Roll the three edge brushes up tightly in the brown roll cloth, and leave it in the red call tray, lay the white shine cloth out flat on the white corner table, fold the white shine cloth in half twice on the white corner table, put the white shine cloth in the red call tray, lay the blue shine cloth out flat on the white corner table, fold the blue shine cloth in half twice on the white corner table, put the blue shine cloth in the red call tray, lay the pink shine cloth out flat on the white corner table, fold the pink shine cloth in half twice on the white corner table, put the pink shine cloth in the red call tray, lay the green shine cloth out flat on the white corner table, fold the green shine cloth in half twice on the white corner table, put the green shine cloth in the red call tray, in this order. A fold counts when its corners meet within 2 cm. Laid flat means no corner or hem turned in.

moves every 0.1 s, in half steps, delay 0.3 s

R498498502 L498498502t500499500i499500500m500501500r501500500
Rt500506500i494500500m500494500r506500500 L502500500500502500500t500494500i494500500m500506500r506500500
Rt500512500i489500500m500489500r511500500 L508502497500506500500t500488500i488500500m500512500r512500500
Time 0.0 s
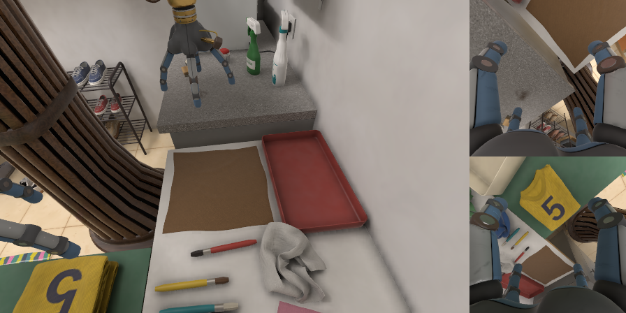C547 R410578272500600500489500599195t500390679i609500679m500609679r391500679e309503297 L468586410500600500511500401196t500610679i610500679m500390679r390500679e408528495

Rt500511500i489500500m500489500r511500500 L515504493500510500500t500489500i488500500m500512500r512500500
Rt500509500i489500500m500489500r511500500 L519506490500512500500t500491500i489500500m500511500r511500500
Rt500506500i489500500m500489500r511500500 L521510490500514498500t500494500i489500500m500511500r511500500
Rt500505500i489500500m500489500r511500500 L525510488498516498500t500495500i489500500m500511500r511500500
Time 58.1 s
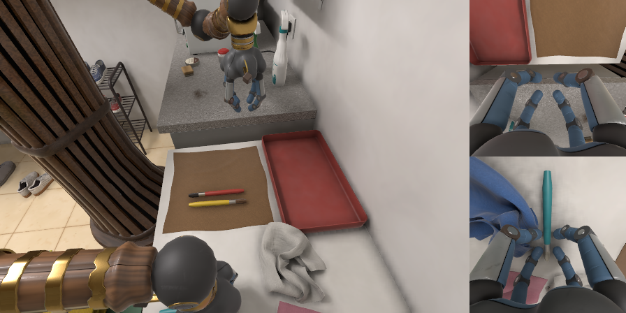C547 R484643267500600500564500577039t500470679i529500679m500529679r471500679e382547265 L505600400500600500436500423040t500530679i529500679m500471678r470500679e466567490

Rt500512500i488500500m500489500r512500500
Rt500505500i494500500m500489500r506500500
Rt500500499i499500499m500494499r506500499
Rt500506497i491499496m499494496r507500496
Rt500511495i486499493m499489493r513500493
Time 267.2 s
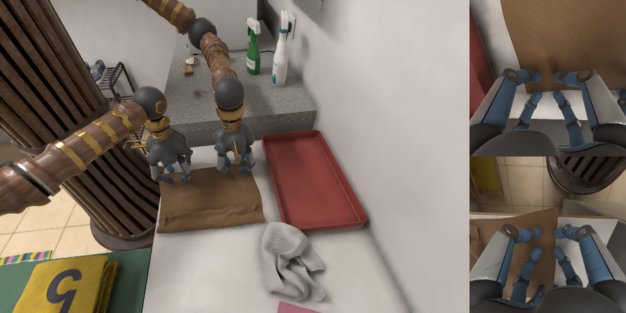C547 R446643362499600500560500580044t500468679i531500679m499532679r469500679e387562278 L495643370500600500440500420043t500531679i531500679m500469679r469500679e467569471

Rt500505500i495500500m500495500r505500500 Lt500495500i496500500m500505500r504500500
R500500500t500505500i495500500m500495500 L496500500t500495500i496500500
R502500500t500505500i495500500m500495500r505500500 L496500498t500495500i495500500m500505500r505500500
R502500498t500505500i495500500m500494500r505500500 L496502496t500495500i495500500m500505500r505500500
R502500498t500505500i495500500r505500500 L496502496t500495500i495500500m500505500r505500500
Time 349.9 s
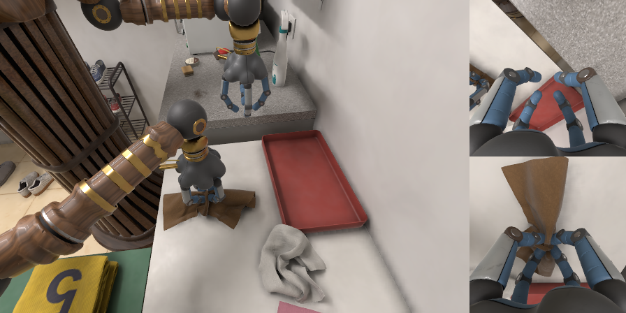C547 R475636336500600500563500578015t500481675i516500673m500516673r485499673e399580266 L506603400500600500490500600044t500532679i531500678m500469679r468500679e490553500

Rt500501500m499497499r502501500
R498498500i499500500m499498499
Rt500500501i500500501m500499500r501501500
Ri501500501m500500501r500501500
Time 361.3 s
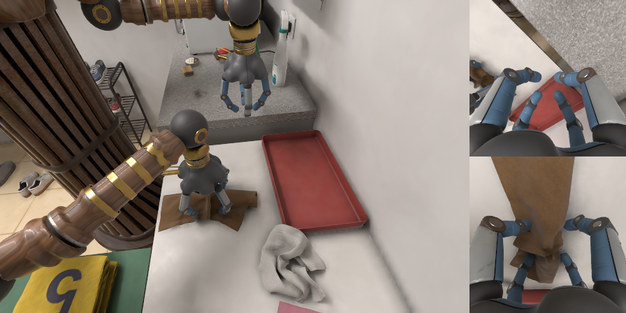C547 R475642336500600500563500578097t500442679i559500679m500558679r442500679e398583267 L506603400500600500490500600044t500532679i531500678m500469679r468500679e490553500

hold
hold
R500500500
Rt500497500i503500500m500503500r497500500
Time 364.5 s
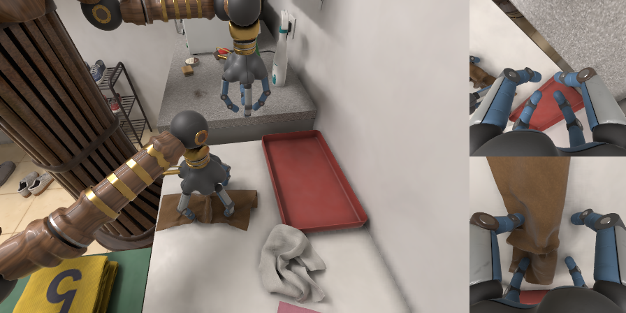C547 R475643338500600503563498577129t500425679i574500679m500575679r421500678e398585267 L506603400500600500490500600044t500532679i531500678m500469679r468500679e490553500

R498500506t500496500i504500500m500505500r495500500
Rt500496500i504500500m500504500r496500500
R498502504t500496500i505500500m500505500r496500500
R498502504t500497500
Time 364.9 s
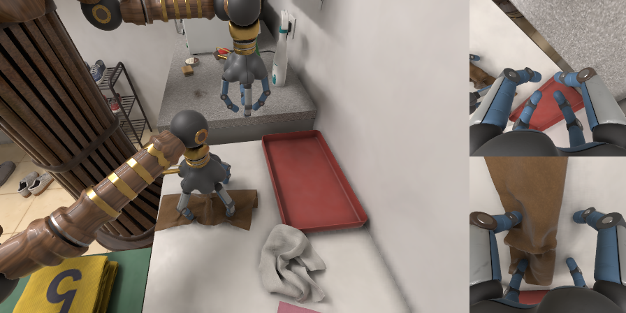C547 R475643339500600503563498577139t500420679i579500679m500579679r414500678e398585267 L506603400500600500490500600044t500532679i531500678m500469679r468500679e490553500

R496502504t500496500i505500500m500504500r496501501
R496502504i503500500
R498502504t500495500i505500500m500505500r496501501
R498502504
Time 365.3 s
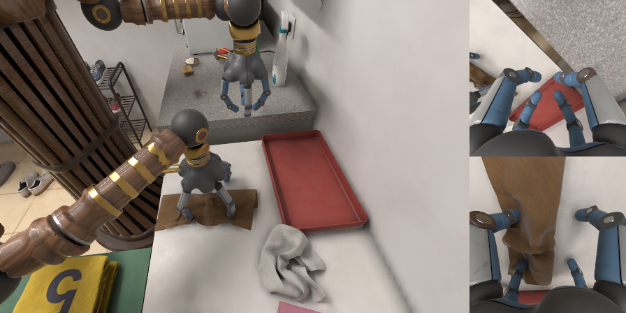C547 R475643339500600503563498577149t500416679i584500679m500584679r411500678e399585268 L506603400500600500490500600044t500532679i531500678m500469679r468500679e490553500

Rt500498500r499501500
Rm500501500r501501500
Rr502501500
Rr503501501
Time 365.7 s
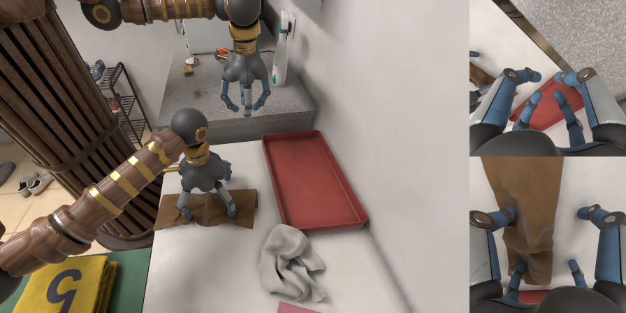C547 R475643340500600502563498577158t500411679i589500679m500589679r407500679e399585268 L506603400500600500490500600044t500532679i531500678m500469679r468500679e490553500

Rr504500501
hold
Rt500501500i498500500m500498500
Rt500505500i493500500m500493500r508500501
Ri492500501m500492501r509500502
R496502504t500502501i497500501m500497501r506500501
R496502506t500495500i506500500m500506500r501500500
R496502506t500490500i512500499m500512499r494500499
Rt500494499i508500499m500508499r497500499
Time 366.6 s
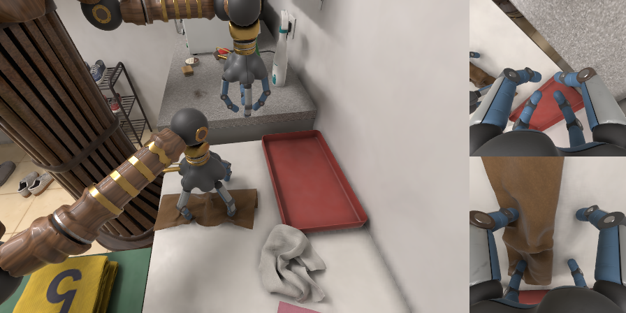C547 R475643340500600502563498577147t500415679i582500679m500582679r411500679e399585268 L506603400500600500490500600044t500532679i531500678m500469679r468500679e490553500

R498502504t500492500i509500500m500509500r492501500
R498502506t500499500i501500500m500501500r498501500
R496502506t500494500i506500500m500506500r492501500
Rt500494500i505500500m500505500r493501500
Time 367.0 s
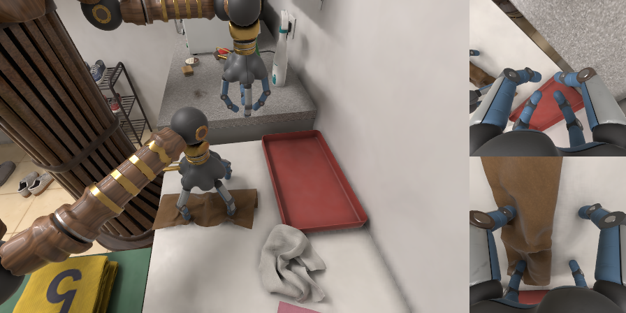C547 R475643341500600503563498577165t500407679i592500679m500592679r408499678e399585268 L506603400500600500490500600044t500532679i531500678m500469679r468500679e490553500

R498500504t500493499r493501500
hold
Rt500498499
Rt500501500r501500500
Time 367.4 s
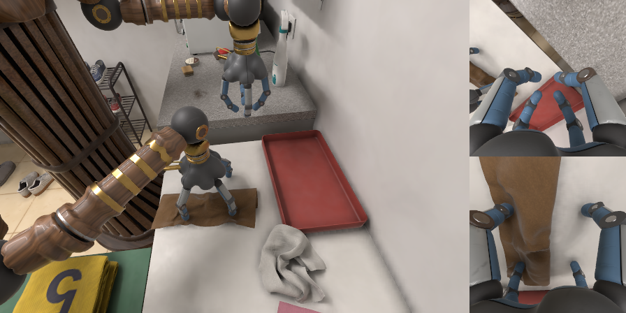C547 R475643342500600503563498577179t500400679i599500679m500599679r398500678e400585269 L506603400500600500490500600044t500532679i531500678m500469679r468500679e490553500

Rt500502501
R498500500r500500501
Rt500505501i496500501m500496501r506500502
Rt500508502i490500502m500490502r512500503
Rt500511502i485500502m500485502r517500503
Rm500489502
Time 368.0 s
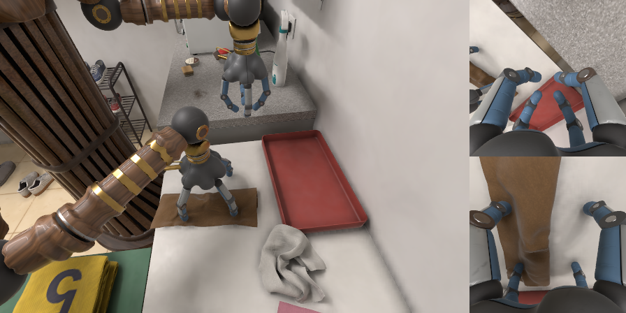C547 R475643342500600503563498577180t500400679i600500679m500600679r397500679e400585269 L506603400500600500490500600044t500532679i531500678m500469679r468500679e490553500

Rt500505500i496500500m500496500r508500501
Rt500501499i502500499m500502499r503500500
Ri504500499
Rt500501500i502500499
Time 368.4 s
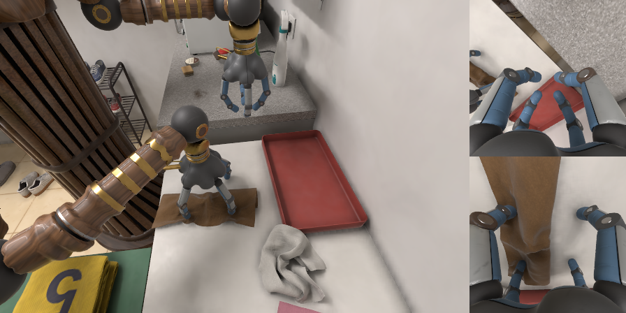C547 R475642342500600502563498577157t500409681i586500681m500586682r408500681e400585269 L506603400500600500490500600044t500532679i531500678m500469679r468500679e490553500

Rt500501500m500500499r503500500
Rm500500499
Rt500501499i501500499m500501499r502500499
R498500502t500504500i496500500m500497500r506500500 L498500498t500505500i505500500m500495500r495500500
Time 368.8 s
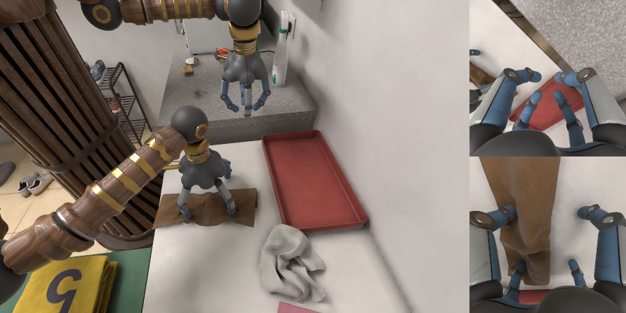C547 R475643342500600502563498577159t500410680i589500680m500589680r407500680e400585269 L506603400500600500490500600044t500532679i531500678m500469679r468500679e490553500

R498492502t500508500i490500500m500490500r513500501 L499502492500504500500t500511500i511500500m500489500r489500500e503490490
R498482500t500511500i484500500m500484500r518500501 L499502488500508500500t500515500i516500500m500484500r484500500e503476492
R498474500t500511500i486500500m500486500r516500501 L499502484500508500500t500517500i518500500m500482500r482500500e505476486
R498472500t500510500i488500500m500488500r513500500 L500504480500508500500t500517500i519500500m500481500r481500500e506482479
R498474500i494500499m500494499r506500499 L500508478500512500500t500513500
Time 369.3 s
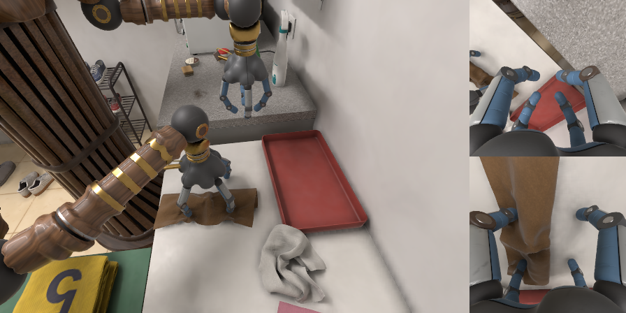C547 R475641342499600503563498577143t500418679i580500680m500580680r418500680e400584269 L506603398500600501493499600063t500542679i540500678m500460679r459500678e490550499

R498478500t500509499i490500499m500490499r509500498e504486496 L500506476498514498500t500507500
R494484498t500511498i489500498m500489498r511500498e502478494 L500508474498514500500
R490488497t500500499i497500500m500497500r503500500e499478492 L500506478500510500500
Rt500502500i496500500m500496500r505500500e500488494 L499502488
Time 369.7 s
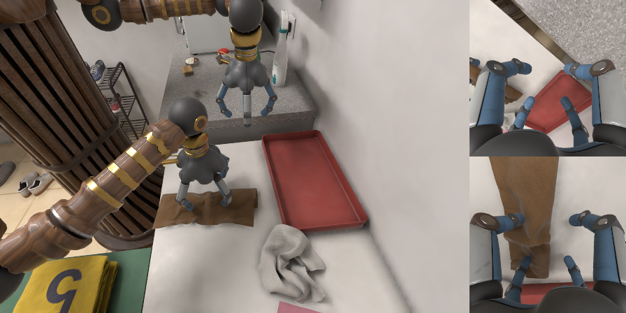C547 R475636342499600503563498577120t500428679i568500679m500568679r431500679e401582268 L507605393500600500502500600098t500559679i559500678m500441679r441500679e491548495

Rt500504501 L498500498500502498500
Rt500505500r504500500
Rt500505500
Rt500502500i496500500m500496500r503500500 Li501500500m500499500
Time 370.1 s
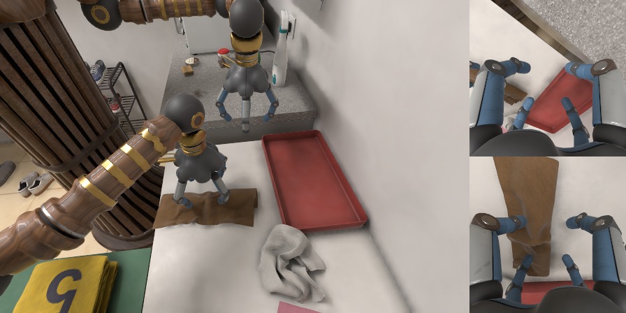C547 R474634341499600503563498577107t500434678i561500679m500561679r438500679e401579266 L507606390500600501507499600100t500560679i559500678m500441679r440500679e492548492

R494496500t500502500i499500500m500499500r501500500 L498500496t500506500i506500500m500494500r494500500
R490492499t500502500i496500500m500496500r504500500 L499502490500504500500
R486488495i501500500m500501500r499500500 L499504486500506500500
R484486495 L499506482500508500500
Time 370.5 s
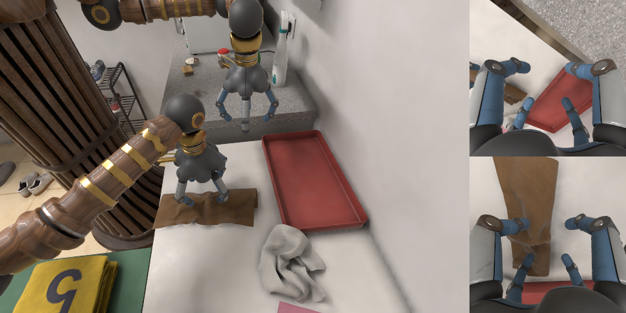C547 R473634341499600503563498577100t500439679i558500679m500559679r441500679e401579266 L507606390500600500507500600102t500561679i561500678m500439679r439500679e492549492

R482486495e491490491 L498508480500508500500
R480488496i502500500m500502500e491480487 L500508478500508500500
R478492496t500494500i507500500m500507500r494500500e491480489 L500510474498510500500
R478498496r494500500 L500510472498512500500
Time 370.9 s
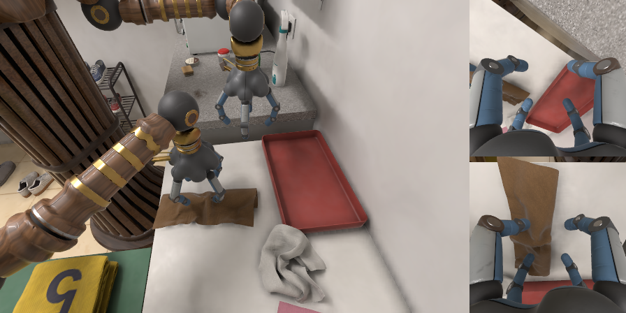C547 R470632340500600503563498577099t500440679i559500679m500559679r441500679e398577264 L507608386500600501512499599111t500565679i565500678m500435679r435500679e493549488

R478500496 L500510472500512498500
R476500496 L500512470500512498500
R474498496498502500500 L499512468500512500500
R472500496 L499512468498512500500
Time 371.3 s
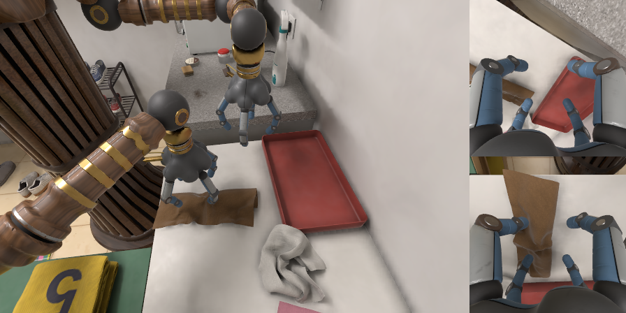C547 R466631339500600503563498577111t500435679i565500679m500565679r435500679e395575262 L508611379500600501521500598111t500565679i565500678m500435679r435500679e493550482

R470500496 L500514470498512498500
R470500498500502500500 L500514470500512498500e501500466
R470500498e483490489 L500512472500512500500
R472502496498502500500e487462483 L500510472498510500500
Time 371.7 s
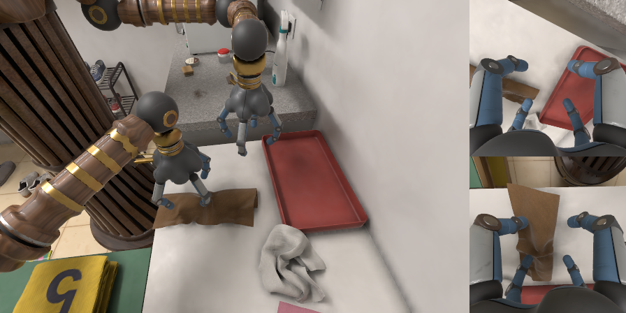C547 R460631338500600502564498577111t500435679i565500679m500566679r435500679e391576260 L508614372500600500530500595111t500565679i565500678m500435679r435500679e494552475

R472500496e489462485 L500512474498510500500
R472500498e485484489 L500514474500512498500
R472500498500502500500 L500514472500512498500
R474500498 L498514470498510498500
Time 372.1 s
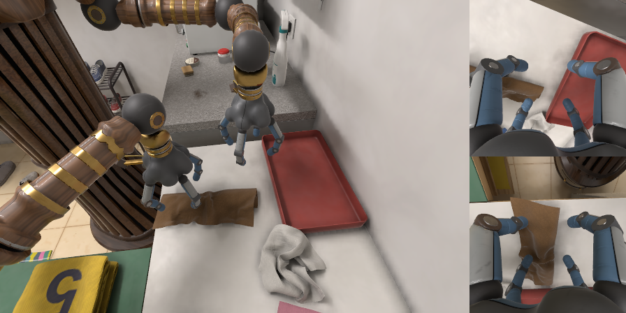C547 R453632336500600501565499576112t500434679i566500679m500566679r435500679e387571256 L509617365499600500538500592111t500565679i565500678m500435679r435500679e494552468

R476500498498502500500 L497516468498512500500
R480500500 L497516468500512500500
R482500499 L497518468500512500500
R486500499500502502500 L497520468498512498500
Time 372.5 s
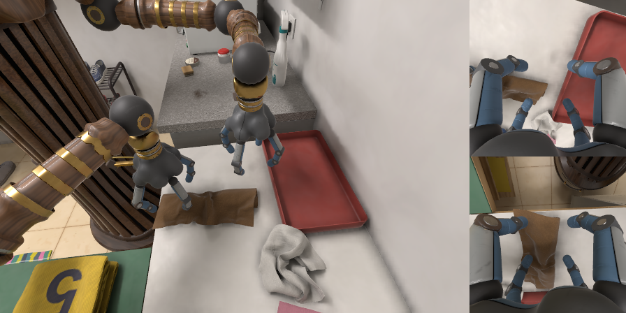C547 R448632335501600501566499575112t500434679i566500679m500566679r435500679e382571255 L509620358500600500547500588111t500565679i565500678m500435679r435500679e493554461

R490498501 L497518468498512498500
R492498503498500500500 L498516470500512498500
L498516470500512498500e493502462
L496516470498510500500e493502464
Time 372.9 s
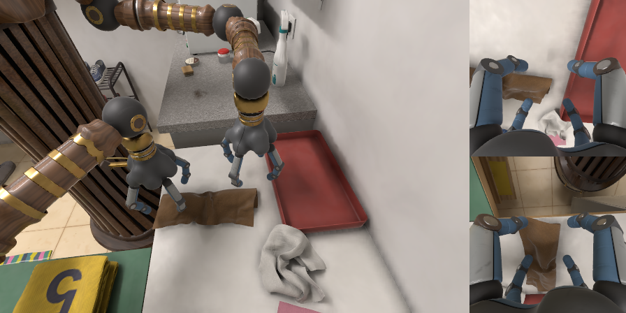C547 R445632335500600501567500574112t500434679i566500679m500566679r435500679e380571254 L508625350500600500555500584111t500565679i565500678m500435679r435500679e492557454

L498514474498510500500
R498500502 L496514478500510498500
L498512480500508498500
R498498502 L497510482498506500500
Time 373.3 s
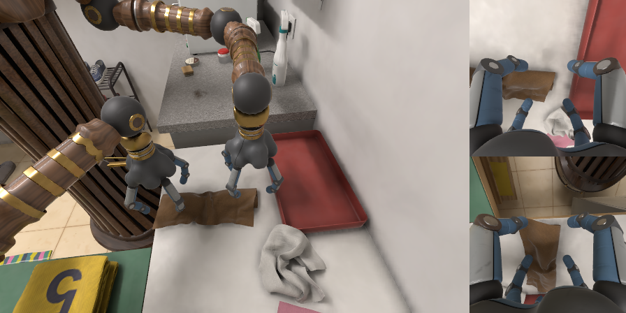C547 R444632335500600500567500574112t500434679i566500679m500566679r435500679e380571254 L508629343499600500562500579111t500565679i565500678m500435679r435500679e491557446

L497508486498506500500
L497506490
L498504494500502500500
hold
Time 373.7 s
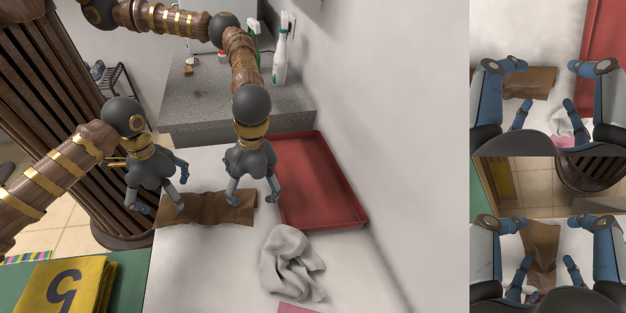C547 R444632335500600500567500574112t500434679i566500679m500566679r435500679e380571254 L508632339500600500566500575111t500565679i565500678m500435679r435500679e490558442

hold
hold
hold
hold
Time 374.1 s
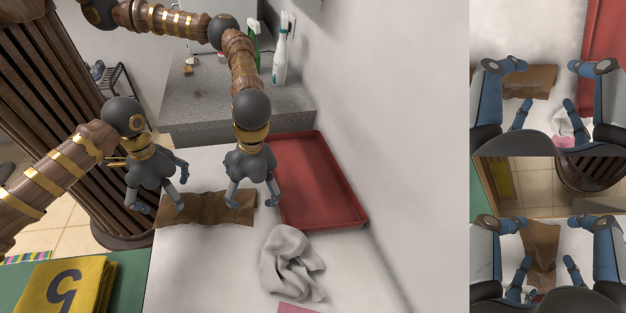C547 R444632335500600500567500574112t500434679i566500679m500566679r435500679e380571254 L508632338500600500567500574111t500565679i565500678m500435679r435500679e489559441

R498498504 L500498504
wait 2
Rm500499500 Lt500499499
R496502502t500505500i495500500m500495500r505500500 L498502502t500495499i495500500m500505500r505500500
R492508503 L500506502t500495500
R490512503m500495500r505500500 L500512502
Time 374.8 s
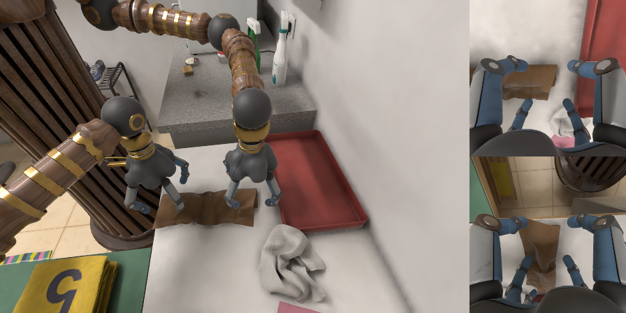C547 R444632335500600500567500574111t500434679i566500679m500566679r435500679e380571254 L508632338500600500567500574111t500565679i565500678m500435679r435500679e489559441

R486516501t500503500i496500500m500495500r504500500 L500514502t500496500i493500499m500507499r507500499
R486518501t500508499i488500498m500488498r511500498 L502516502t500499500i499500500m500501500r501500500
R486518501t500502500i497500500m500497500r503500500 L502518502
R486518503t500499500i502500500m500503500r498500500 L502518502498500498500i502500501
